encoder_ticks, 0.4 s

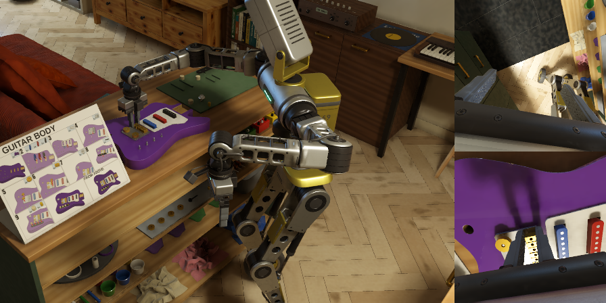R joints 83 41 -86 66 -95 87 79, 555 -297 65, 0 0 -100, -81 -59 0, 19. L joints -15 111 23 99 111 -92 17, 379 432 236, 0 0 -100, 0 -100 0, 110. Torso joints 425. Base. Camera 633 1447 1189, -21 -78 -59, -97 23 4
2987,2511,1074,2800,966,3041,2946,19,1874,3315,2305,3177,3314,997,2239,110,425,0,0,2048

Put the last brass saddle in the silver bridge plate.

2986,2512,1073,2801,966,3040,2941,34,1873,3316,2305,3177,3315,997,2239,110,425,0,0,2048
